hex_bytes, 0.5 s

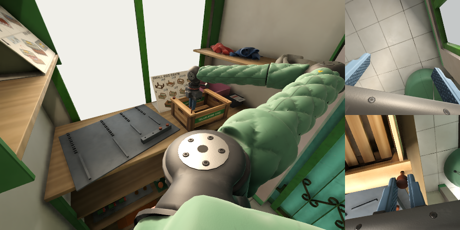R 124 466 776, 0 100 0, 49 0 -87, 19. L -530 610 -406, -11 98 -14, 7 15 99, 110. Base. Head -72 34. Camera 661, 0 56 83, 100 0 0

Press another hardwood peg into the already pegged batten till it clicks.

7FE8098BB800800800FF3800800800800800800000800800800800800
